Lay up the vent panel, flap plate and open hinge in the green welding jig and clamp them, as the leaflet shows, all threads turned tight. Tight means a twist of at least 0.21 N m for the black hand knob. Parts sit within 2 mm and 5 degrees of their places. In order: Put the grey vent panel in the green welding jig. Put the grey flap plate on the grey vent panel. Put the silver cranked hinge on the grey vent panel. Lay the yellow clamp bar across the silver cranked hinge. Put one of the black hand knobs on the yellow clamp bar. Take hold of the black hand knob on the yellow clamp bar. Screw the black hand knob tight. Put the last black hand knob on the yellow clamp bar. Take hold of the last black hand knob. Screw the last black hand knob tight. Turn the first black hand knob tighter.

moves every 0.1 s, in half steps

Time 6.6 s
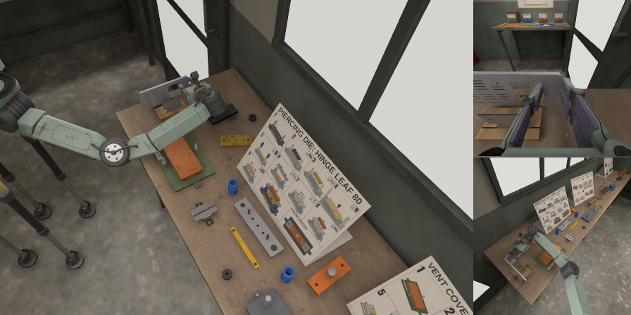C555 R456741507453541578586502551033e405736420

R505418466472506515500
R507420446457510522500
R510432426447514526500
R511444416444516527500e507390504
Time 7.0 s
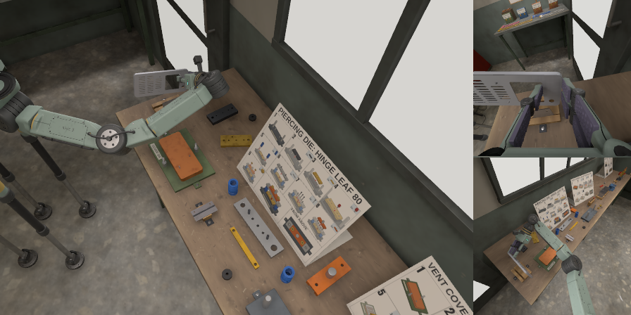C555 R457724495451556567587529540033e408717420

R510464423449516521500e499404501
R509478431456514516500e494420503
R509488436461514512500e493422504
R509492445466512509500e489424509
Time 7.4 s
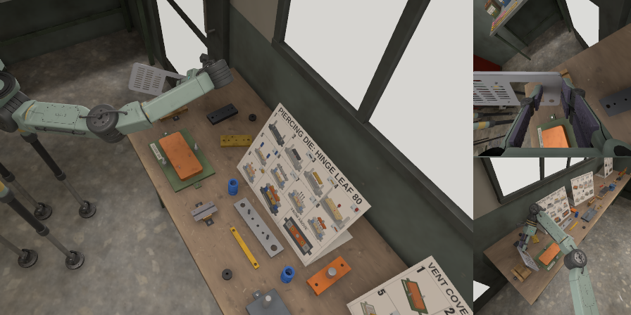C555 R459718480450570551585550516033e407698420

R508494455473510508500e488440513
R505498460477510506500e489446512
R505502463477510506500e488448519
R506500462476510505500e489446528
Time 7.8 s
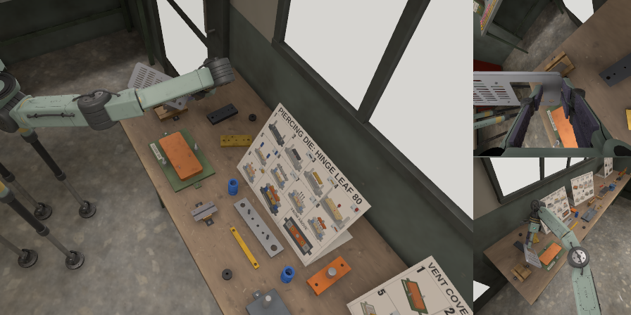C555 R461717470450576542583556499033e405685423

R506500459476512505500e488450533
R508504452472514503500e489456534
R507508449472514503500e491468536
R506508448470516502500e495472531
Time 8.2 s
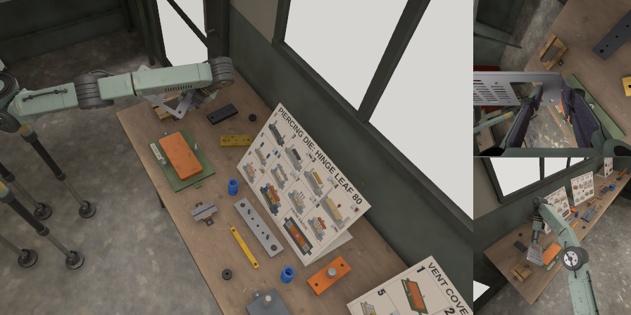C555 R462718460452582531581556480033e403675430

R506512442465518502500
R511522422453524502500
R517534405445532500500
R516544402443536495500e497504472
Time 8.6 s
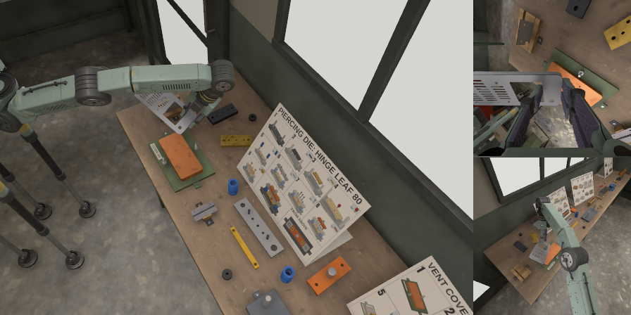C555 R465723444455589512573544448033e402674431

R512550406443536493500e492504462
R512558409445536488500e492504459
R513564421452532487500e492508462
R510572438464524488500e499520460
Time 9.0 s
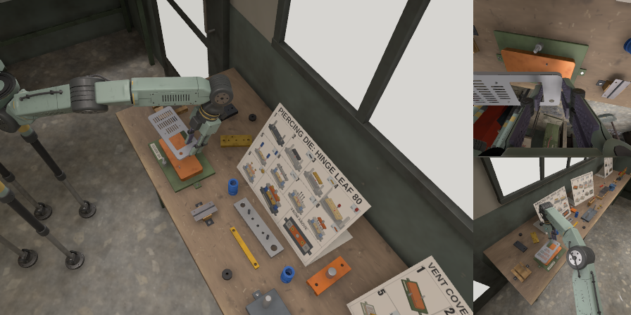C555 R468735425463592486557511419033e401675423

R508574455479514491500e503532459
R504560479493506496500e504534467
R501542496499502499500e504528479
R500522500
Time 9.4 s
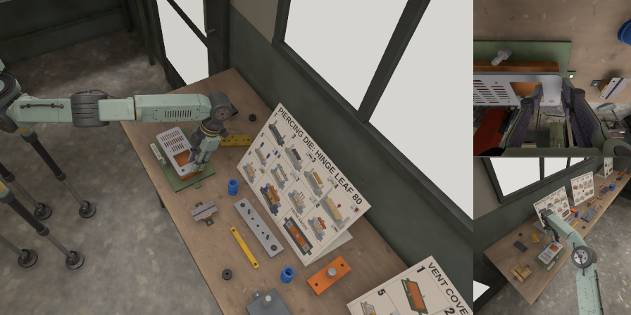C555 R469748419465591479551500414033e402682416

hold
hold
hold
R499506501
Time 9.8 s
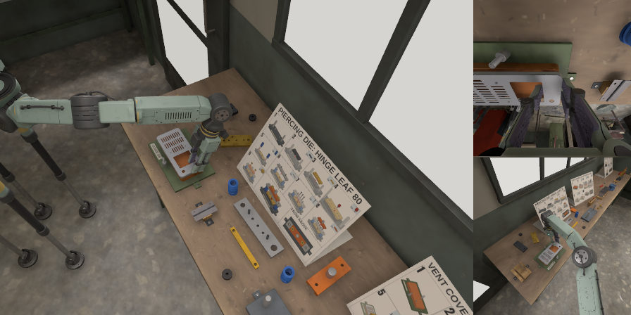C555 R469749418466592479552500414033e402682416

R499514501501502501500e503516491
R500516500e503518491
R500514500e501514493
R501508501e499510496
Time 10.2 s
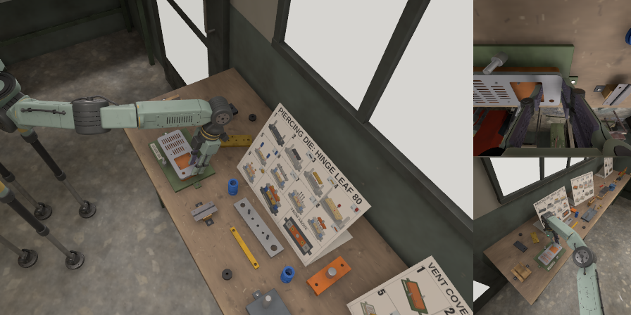C555 R469753419465591480551500414033e402685414

hold
hold
R499500501500500500510
R499500501500500500508
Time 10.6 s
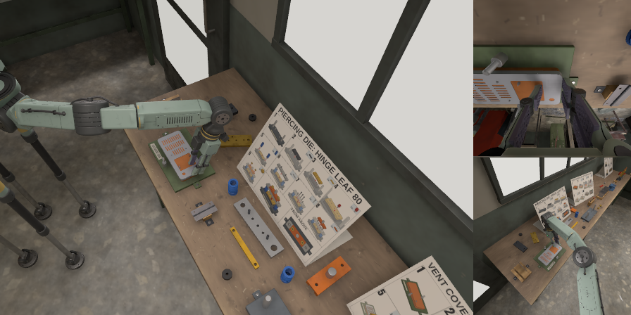C555 R469753419465592480551500414037e402685414

R500500500
hold
hold
hold
R507482504500500500540
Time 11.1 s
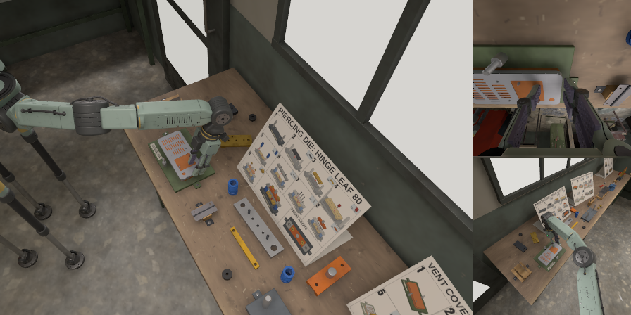C555 R469753419465592480551500414041e402686414

R513464510501498499540
R509458522514492497540
R499462535530482495540
R490472554546466489533
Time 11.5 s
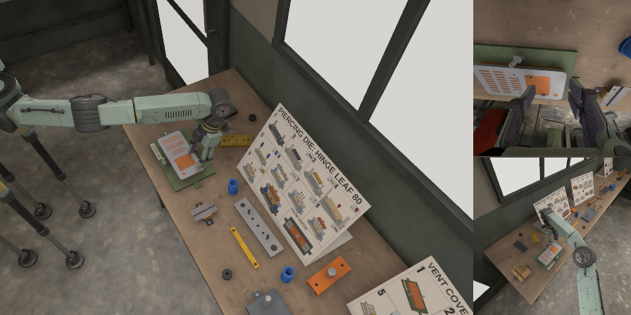C555 R470745424468594488557509418063e401683414

R483480572560454483500
R478482584566444480500
R473486591566440478500
R473490588563446478500
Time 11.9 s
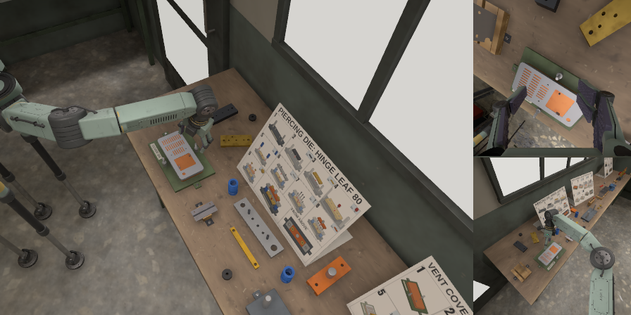C555 R466741441480595522586528457088e393681398

R475492578560452480500
R474498570562456482500
R474504567566458483500e494580458
R476508563566462486500
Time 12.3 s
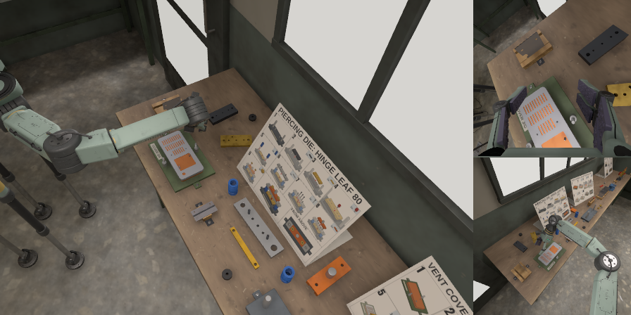C555 R460740457479580556597524502088e390693388

R476512560565464487500
R478516554563464489500
R477520550561466492500
R473524549551468499500
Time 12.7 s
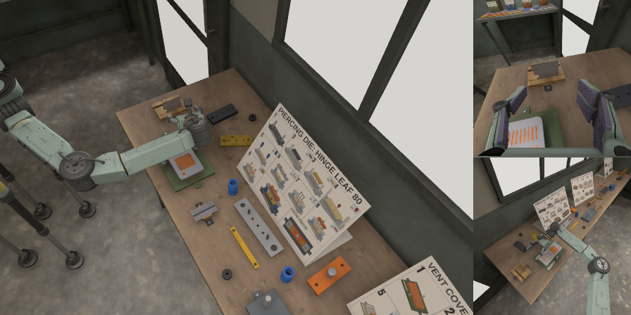C555 R455743469466549580593506536088e392717387

R470524546538470504500
R473522543523480505500
R477518536510490504500
R486508520501496501500
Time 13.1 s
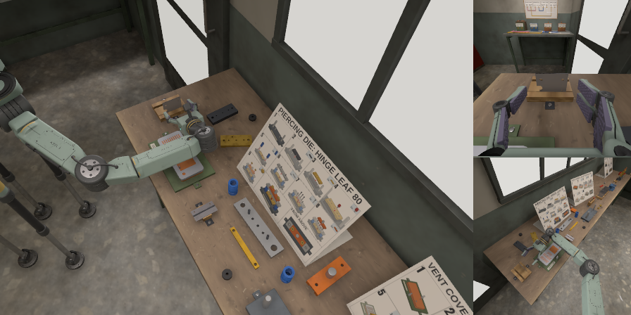C555 R449748479452532582586500551088e395729394

hold
R500500500
hold
R499502501
R492506514497500500500
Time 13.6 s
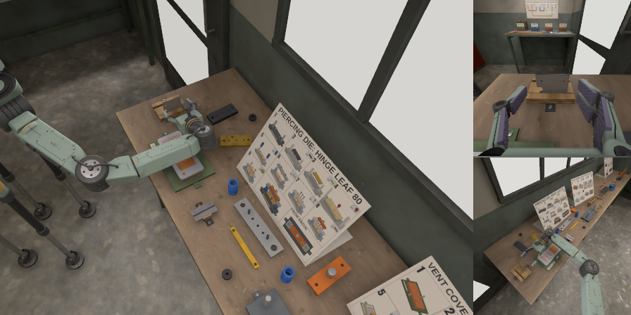C555 R448748480451532581586500552088e395729394

R486510526496500499500
R486510526496500499500e501494499
R489508520
R490508516
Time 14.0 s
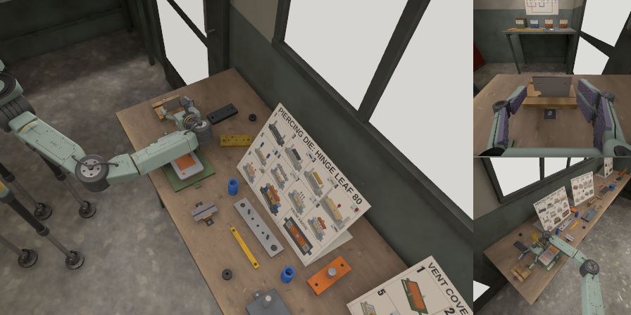C555 R445750485451534580586501552088e395728394

R490508516
R490506516
R492506514
R496504507
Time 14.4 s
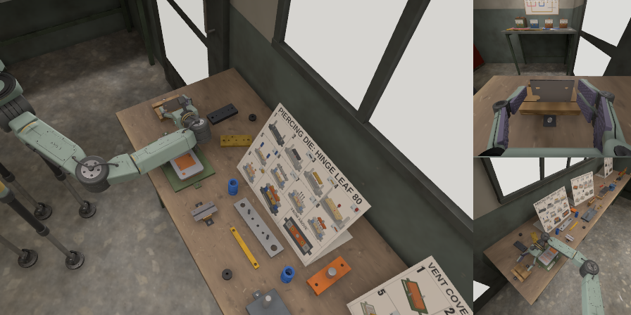C555 R443752488451535580586501552088e395729394

hold
hold
R500500500500500500478
hold
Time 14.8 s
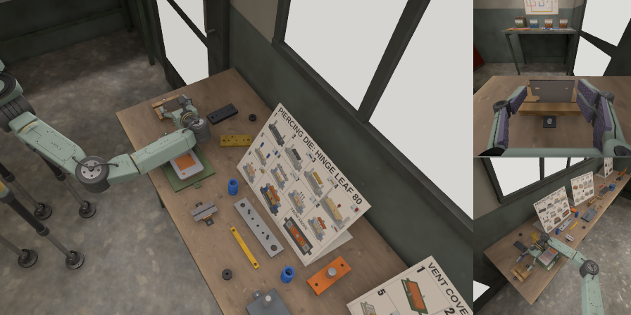C555 R443752488451534580586501552085e395730394

hold
hold
hold
hold
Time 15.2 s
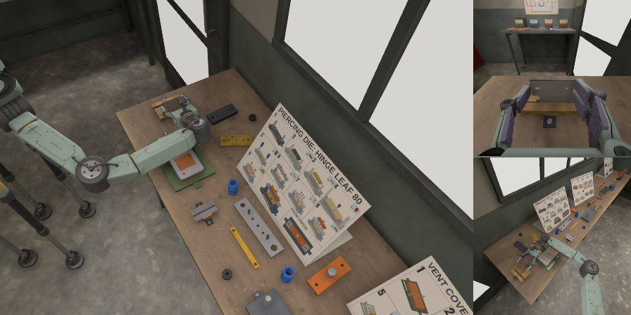C555 R443752488451534580586501552075e395730394

hold
hold
R500480500
R499458499499500499500
R501444487493500496500
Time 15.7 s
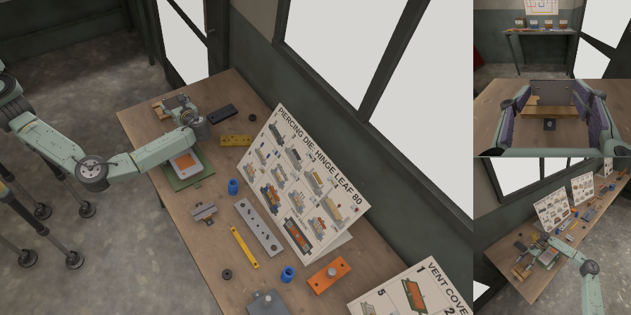C555 R443747488452535580586501552075e395727393

R507444473486500492500
R512456453474500484500
R514466436463498478500e490408482
R516476426456498474500e487400485
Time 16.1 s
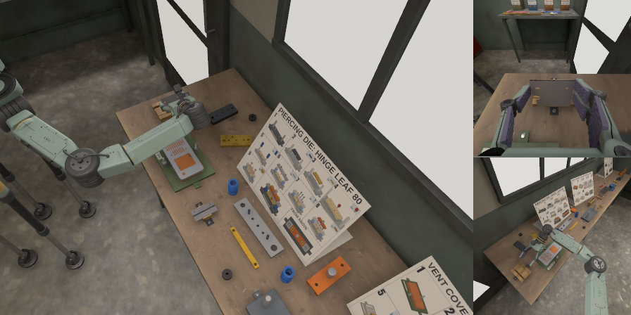C555 R445737479457555572586501552075e394712390

R517486425454500473500e484406488
R518492423453500471500
R520496422451500473500
R517500425453500474500
